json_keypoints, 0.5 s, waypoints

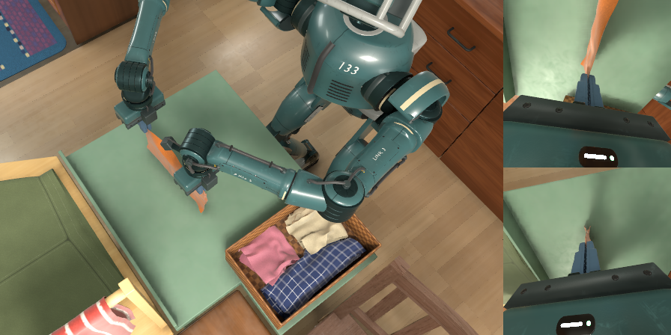R 542 -185 125, 3 0 -100, -100 -8 -3, 2. L 524 35 125, 3 0 -100, -100 -10 -3, 2. Base. Camera 734 437 1212, -28 -31 -91, -79 61 4
{"right": {"points": [538.2, -184.9, 244.9, 552.6, -184.0, 125.2, 530.8, -185.8, 124.6]}, "left": {"points": [521.4, 35.1, 244.6, 513.6, 34.1, 124.3, 535.4, 36.2, 124.9]}, "base": [0.0, 0.0, 0.000]}

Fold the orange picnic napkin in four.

{"right": {"points": [485.5, -185.5, 224.0, 517.6, -183.8, 108.0, 498.1, -185.5, 104.2]}, "left": {"points": [468.3, 37.5, 223.4, 480.3, 35.4, 103.6, 499.8, 37.4, 107.2]}}
